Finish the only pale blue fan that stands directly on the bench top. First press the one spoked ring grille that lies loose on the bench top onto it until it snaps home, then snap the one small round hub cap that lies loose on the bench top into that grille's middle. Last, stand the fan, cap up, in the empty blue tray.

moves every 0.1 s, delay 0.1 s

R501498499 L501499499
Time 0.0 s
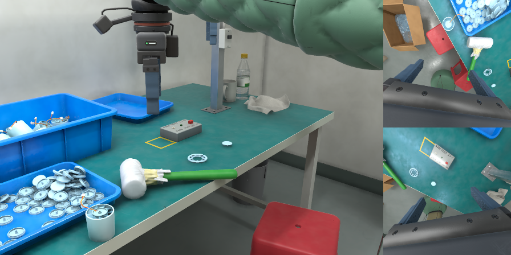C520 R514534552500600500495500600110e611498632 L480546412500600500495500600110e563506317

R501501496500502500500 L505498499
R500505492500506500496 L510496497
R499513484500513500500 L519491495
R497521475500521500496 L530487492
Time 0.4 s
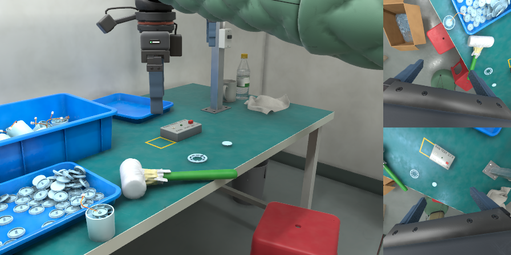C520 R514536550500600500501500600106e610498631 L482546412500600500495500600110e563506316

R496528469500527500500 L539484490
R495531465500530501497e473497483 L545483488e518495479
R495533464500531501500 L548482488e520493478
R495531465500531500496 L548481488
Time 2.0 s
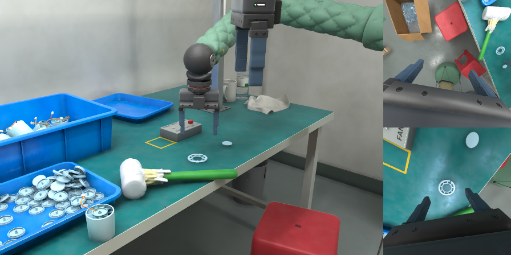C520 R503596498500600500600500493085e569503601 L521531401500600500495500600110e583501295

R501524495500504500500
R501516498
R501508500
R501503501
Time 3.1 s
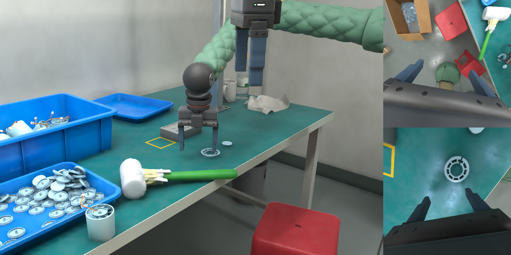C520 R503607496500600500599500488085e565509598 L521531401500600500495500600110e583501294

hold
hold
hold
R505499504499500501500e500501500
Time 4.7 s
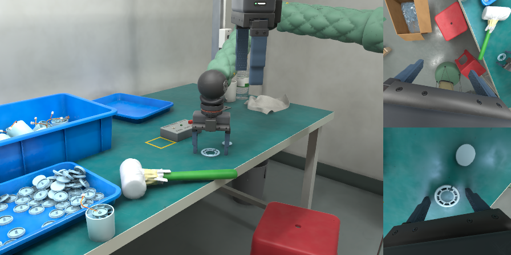C520 R513614507500600500599500488085e574512609 L521531402500600500495500600110e583501294

R501499500500501500463 L501499500
hold
R501498500500500500500
hold
hold
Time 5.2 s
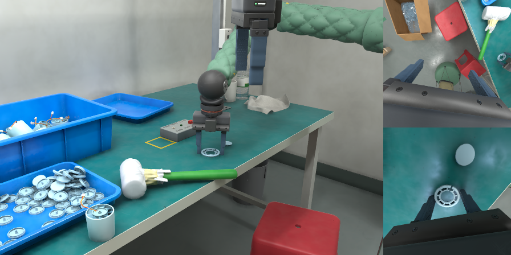C520 R513614507500600499599500487060e574512609 L521531402500600500495500600110e583501295

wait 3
R500492499
R500482499501499500500
R499467496501498500500
R497455492500497500500e497483494
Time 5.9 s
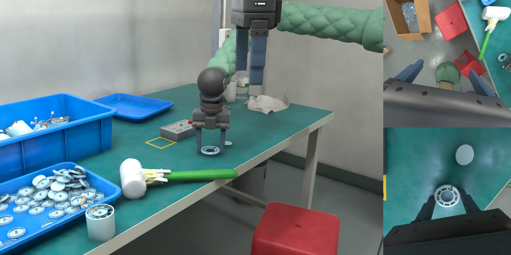C520 R513611507500600500599500488059e574511609 L521531402500600500495500600110e583501295

R493448485500493500500e492478487
R488449477500489500500e485479479
R482456467500484500500
R478465461500481500500
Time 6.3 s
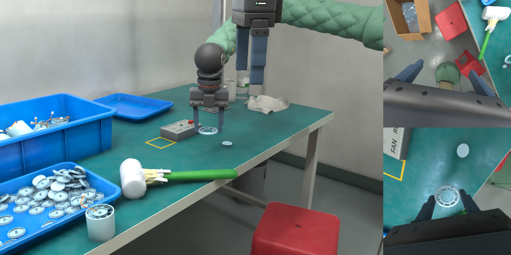C520 R510591501500600500600500498059e573502606 L521531402500600500495500600110e583501294

R475476455500478500500 L501499499
R473484452500476500500e466496453
R473492450500475500500e465500448
R473495450500476501500e467504448
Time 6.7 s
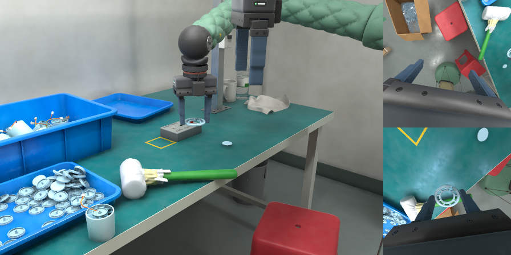C520 R498581484500600500596500528059e561498590 L521531402500600500495500600110e583501294

R472498450500476501500e469509448
R472498450500475501500e471510446 L501498501
R471499450499475501500e473511444
R472499452499476501500
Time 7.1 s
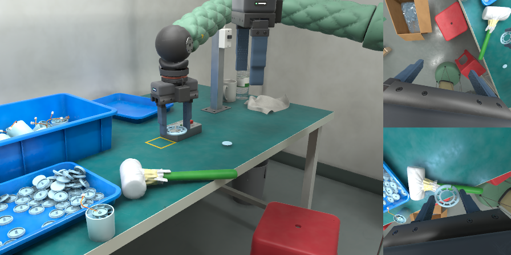C520 R486580462500600500579499561059e548499569 L521531401500600500495500600110e583501294

R472498450499475500500
R473498451500475500500
R473499453500476501500
R472499452500476501500
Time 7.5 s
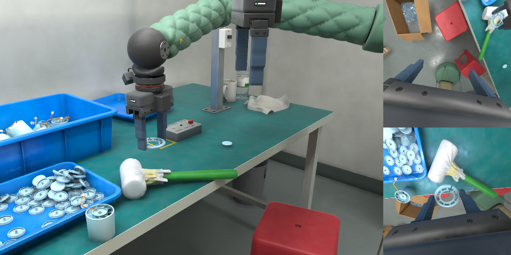C520 R473580442501600500553499585059e540502548 L521531401500600500495500600110e583501294

R472500453500476501500
R473500454499476501500
R474502457499478501500
R476505460500480501500e498519434
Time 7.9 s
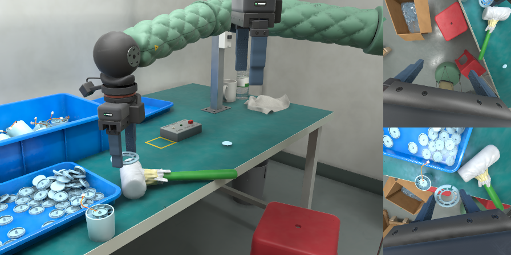C520 R461580421501600500520500598059e534508524 L521531401500600500495500600110e583500295

R481509467500483501500
R486511476500487501500
R492512489499493501500
R498511497
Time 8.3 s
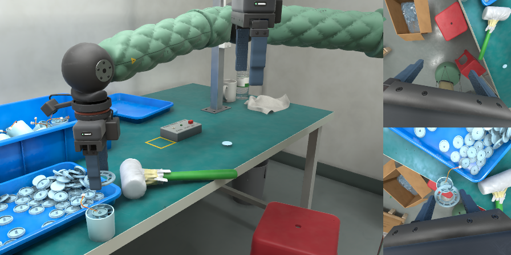C520 R452584406501600500495500600059e534513503 L521531401500600500495500600110e582500295

R500510503500500501500
R501507502
R501504501
R501502500
